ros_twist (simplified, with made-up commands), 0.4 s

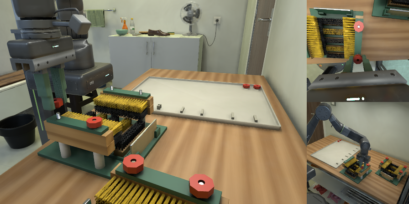R 380 -490 144, 0 0 -100, 5 -100 0, 27. Base. Camera 693 -799 301, -30 88 -38, 95 32 -1

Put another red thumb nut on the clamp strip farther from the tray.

twist: {linear: {x: -0.001, y: 0.002, z: -0.010}, angular: {x: 0.00, y: 0.00, z: 0.00}}
gripper: {position: 0.016}
cmd_vel: {linear: {x: 0.000, y: 0.000}, angular: {z: 0.000}}
